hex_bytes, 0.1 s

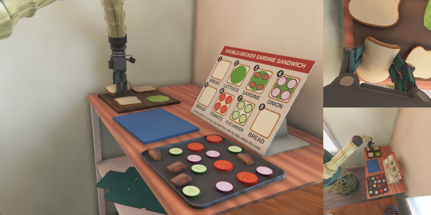R -199 343 1340, 0 100 -1, 31 -1 -95, 76. Base. Camera 394, 0 32 95, 100 0 0

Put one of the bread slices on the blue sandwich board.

8279117EA8057F87DB527800800800
